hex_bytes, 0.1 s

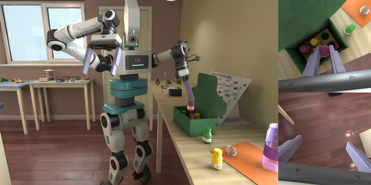R -169 75 683, -17 87 -46, -93 0 36, 128. L 282 235 855, 32 94 -8, -26 1 -97, 26. Base. Camera 420, 0 23 97, 100 0 0

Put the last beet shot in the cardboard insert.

80080080080080080000081982980D800800800D2F800800800
